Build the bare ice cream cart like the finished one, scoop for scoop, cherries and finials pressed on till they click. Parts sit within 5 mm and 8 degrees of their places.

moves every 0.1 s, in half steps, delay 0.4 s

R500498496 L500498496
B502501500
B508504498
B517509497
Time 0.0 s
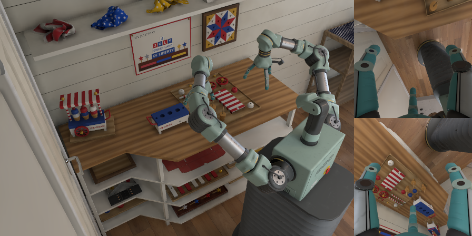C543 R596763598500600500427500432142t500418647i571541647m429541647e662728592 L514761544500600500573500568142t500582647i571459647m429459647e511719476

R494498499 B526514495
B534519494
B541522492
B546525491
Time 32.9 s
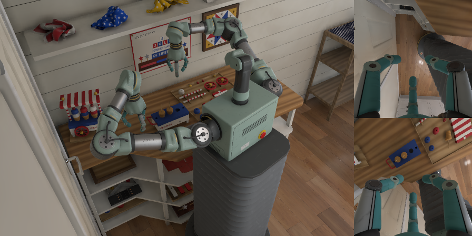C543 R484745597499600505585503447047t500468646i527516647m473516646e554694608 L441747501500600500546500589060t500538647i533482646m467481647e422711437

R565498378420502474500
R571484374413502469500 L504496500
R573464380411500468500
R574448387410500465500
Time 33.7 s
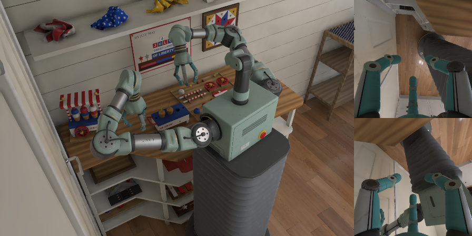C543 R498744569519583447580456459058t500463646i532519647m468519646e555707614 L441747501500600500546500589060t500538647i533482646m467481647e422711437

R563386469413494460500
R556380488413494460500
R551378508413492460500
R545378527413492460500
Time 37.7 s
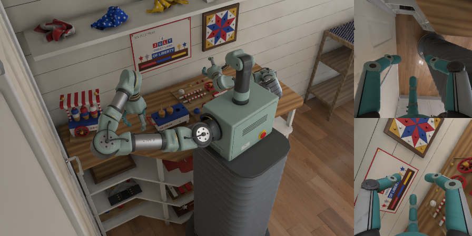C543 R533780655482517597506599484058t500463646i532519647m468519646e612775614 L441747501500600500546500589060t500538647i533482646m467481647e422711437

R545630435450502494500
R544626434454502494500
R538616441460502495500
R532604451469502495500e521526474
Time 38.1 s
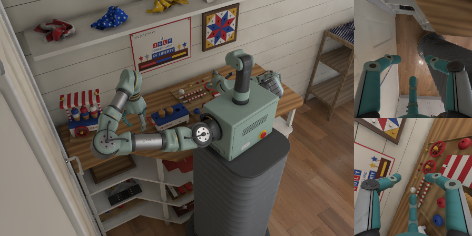C543 R540802647483544588509590457058t500463646i532519647m468519646e618777611 L441747501500600500546500589060t500538647i533482646m467481647e422710437

R522582466478502496500
R515562478
R508538488
hold
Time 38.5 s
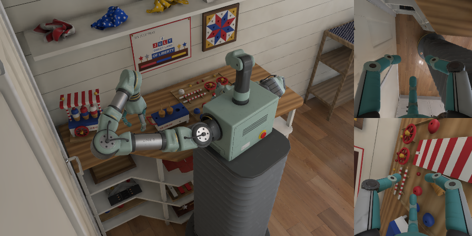C543 R546822637486564575511577437058t500463646i532519647m468519646e623781606 L441747501500600500546500589060t500538647i533482646m467481647e422711437

hold
hold
hold
hold
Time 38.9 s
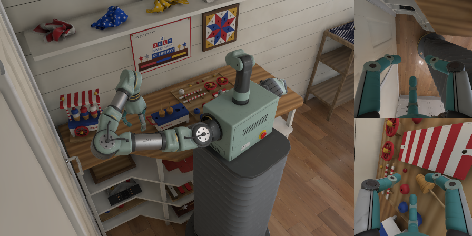C543 R548832634487570571512572431058t500463646i532519647m468519646e625785603 L441747501500600500546500589060t500538647i533482646m467481647e422711437

hold
R501496498
R499496497
hold
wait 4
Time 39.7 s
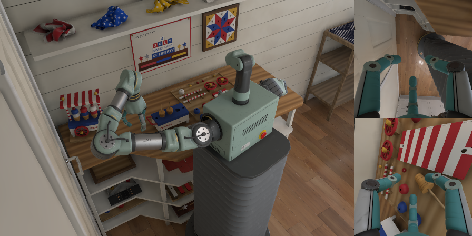C543 R548832634487570570512572431058t500463646i532519647m468519646e625785603 L441747501500600500546500589060t500538647i533482646m467481647e422711437

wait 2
R501516498498502499500
R502534496496502500500
R502546496
R502546496
R502536496
R501526498
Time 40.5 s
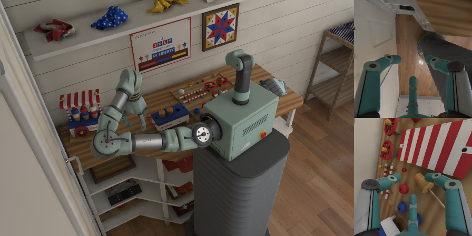C543 R548833633488570570512571431058t500463646i532519647m468519646e625785603 L441747501500600500546500589060t500538647i533482646m467481647e422711437

hold
hold
hold
Rt500504500i496498500m503498500
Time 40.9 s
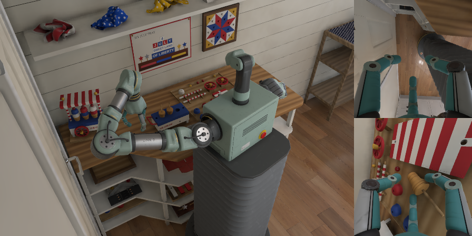C543 R548840633488571569511570430058t500463646i532519647m468519646e624788601 L441747501500600500546500589060t500538647i533482646m467481647e422711437

Rt500511500i491494500m510494500
Rt500503499i496497499m504497499
Rt500502500i498499500m501499500
Rt500501500i498499500m501499500
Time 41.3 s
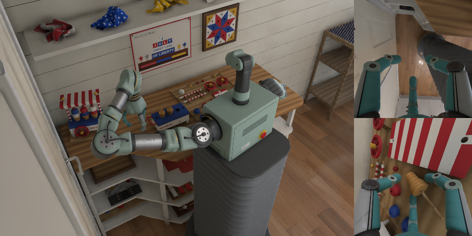C543 R548842633488571569511570430058t500463646i532519647m468519646e624789600 L441747501500600500546500589060t500538647i533482646m467481647e422711437

Rt500507499i492496498m507496498
Rt500510497i487493495m513493496
Rt500510496i486492494m514492494
Rt500507498i487494495m514494495
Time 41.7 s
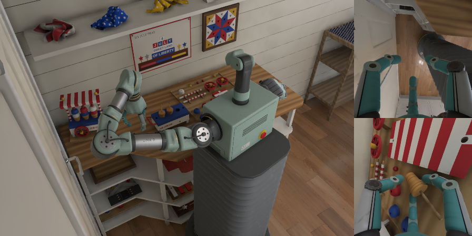C543 R548842633488571569511570430046t500469646i527515646m473515646e624789600 L441747501500600500546500589060t500538647i533482646m467481647e422711437

Rt500503499
Rm513497496
hold
hold
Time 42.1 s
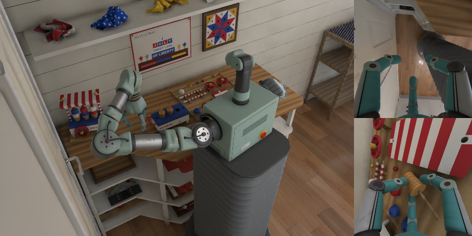C543 R548842633488571569511570430033t500480643i524510645m475510645e624789600 L441747501500600500546500589060t500538647i533482646m467481647e422711437

hold
R501478498
R499458497500502500500e493482519
R484444492495512506500
R464440483488526516500
R436438472477540531500
R417436464467550542500
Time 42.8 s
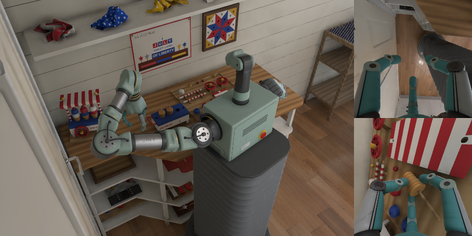C543 R548841633488571569511570430032t500481643i524509645m475510645e624789600 L441747501500600500546500589060t500538647i533482646m467481647e422711437

R408434462459556550500
R405434463454558552500
R408436466452558553500
R409440469452558553500m513498496e402532488
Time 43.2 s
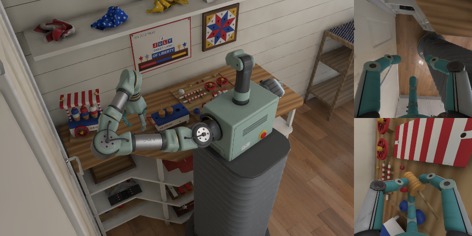C543 R544833631490574567499567426032t500481643i524509645m475510645e619788604 L441747501500600500546500589060t500538647i533482646m467481647e422711437

R408446471450558552500
R407452472449560549500
R405458472449560549500
R404464473447558548500
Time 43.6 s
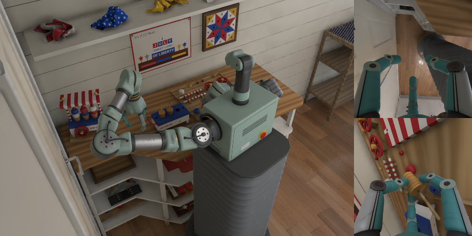C543 R529824626487584553461544419032t500481643i524509645m475509645e604791605 L441747501500600500546500589060t500538647i533482646m467481647e422711437

R404472473445558547500
R406480474442556548500i487498496e390554418
R408488475441552547500e387554406
R411494479440550545500e379550389
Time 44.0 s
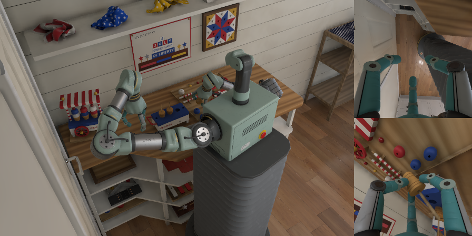C543 R514816621477591535429509430032t500481643i524509645m475510645e589797602 L441747501500600500546500589060t500538647i533482646m467481647e422711437

R421498481444544540500e387538393
R431502483451538535500
R449504487461528528500
R463504490473520521500
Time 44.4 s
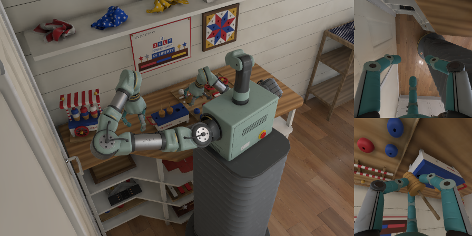C543 R499813617461591516414471457032t500481643i524509645m475510645e573804592 L441747501500600500546500589060t500538647i533482646m467481647e422711437

R479502493483512512500
hold
hold
hold
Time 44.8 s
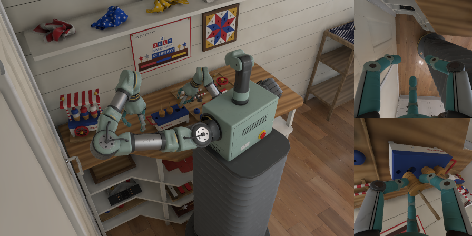C543 R486813614446584501417446487032t500481643i524509645m475510645e558809577 L441747501500600500546500589060t500538647i533482646m467481647e422711437

hold
hold
hold
hold
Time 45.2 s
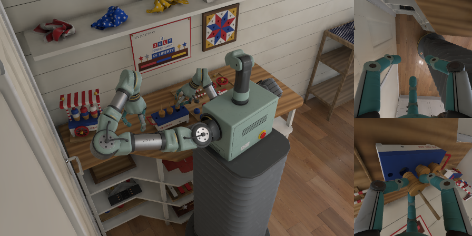C543 R483813613442581498419442495032t500481643i524509645m475510645e554810573 L441747501500600500546500589060t500538647i533482646m467481647e422710438

R504508500499500502500
R506520501498500504500
R506532501e483510461
R504536500e475508453
R504534500
R503528499
R503518499502500492500
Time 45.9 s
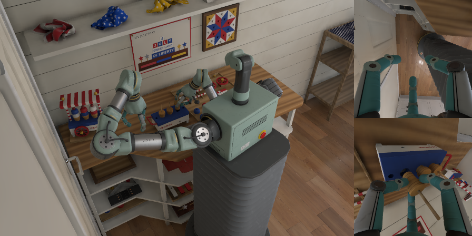C543 R483815613441581498420441496032t500481643i524509645m475510645e554810572 L441747501500600500546500589060t500538647i533482646m467481647e422710437

R501508498501500483500m512498496
R500500500503500470500i488499496
R500496500501500461500t500499500i491499497m509499497
R500496500501502454500t500499500i497500499m503499499
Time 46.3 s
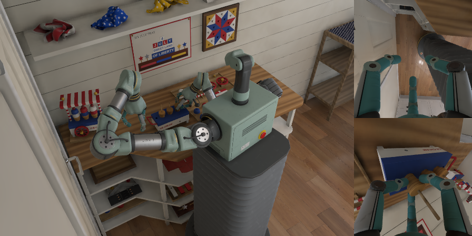C543 R483821613440580498420440496032t500481643i524509645m475510645e551812565 L441747501500600500546500589060t500538647i533482646m467481647e422710437

R500494500501502454500i501500500m499500500
R501494498503502460500t500498500i502501500m499501500
R503494499502500468500t500497500i503502500m498502500
R503494499501500478500t500495500i504502500m497502500
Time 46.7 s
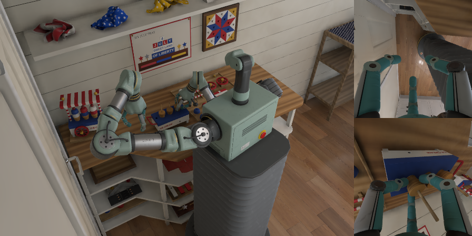C543 R483822613453588498412453495033t500480643i524509645m474510645e551810570 L441747501500600500546500589060t500538647i533482646m467481647e422710438

R504496502t500491502i504505501m496505501
Rt500491503i502505501m498505501
Rt500493503i501505501m500504501
Rt500495502
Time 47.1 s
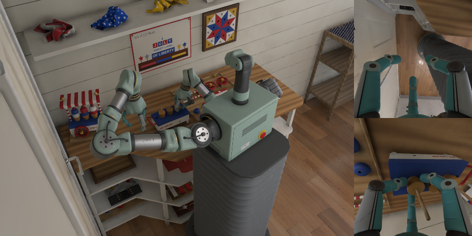C543 R484822613473596500404473495038t500478643i527511645m472511645e550803581 L441747501500600500546500589060t500538647i533482646m467481647e422710437

Rm500501500
Rm500501500
hold
hold
R504496500
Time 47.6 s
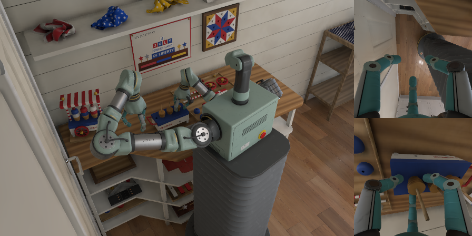C543 R484821613476597500403476495051t500467646i529516646m470516646e550801583 L441747501500600500546500589060t500538647i533482646m467481647e422710437

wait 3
R503480497501500503500
R505460498499500506500
R505436498500500515500
R506418501500502524500
R505402498500512533500
R506392496500526538500
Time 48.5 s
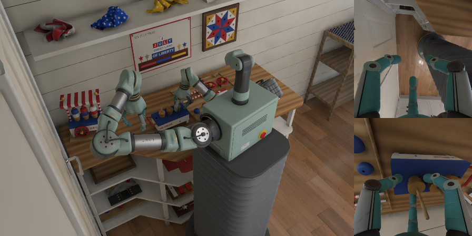C543 R484820613476597500403476495052t500466647i530517646m470517646e550801584 L441747501500600500546500589060t500538647i533482646m467481647e422710437

R507388494501538540500
R506388492503544541500
R506392492506546540500
R504398491507544536500e486496496
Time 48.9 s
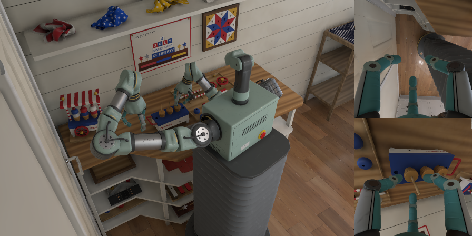C543 R484808613464593501407464498052t500466647i530517646m470517646e552799587 L441747501500600500546500589060t500538647i533482646m467481647e422710437

R503410493507540532500e488492501
R503426495508532526500e493490506
R503450497505522518500e494494504
R503472497e496496500
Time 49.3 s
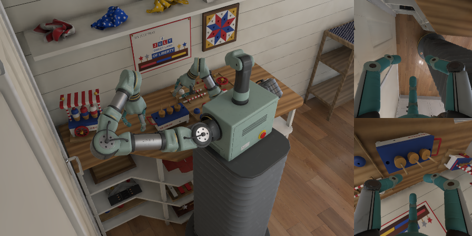C543 R484792612447584513418445517052t500466647i530517646m470517646e551800586 L441747501500600500546500589060t500538647i533482646m467481647e422710437

Re495500497
hold
hold
hold
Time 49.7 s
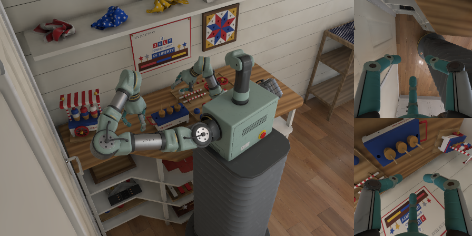C543 R483781612439575525430434527052t500466647i530517646m470517646e550798587 L441747501500600500546500589060t500538647i533482646m467481647e422710437

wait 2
R502498501503502499500
R503500503505502498500
R501504507509506495500
R500506509512508492500
R499508513515510491500
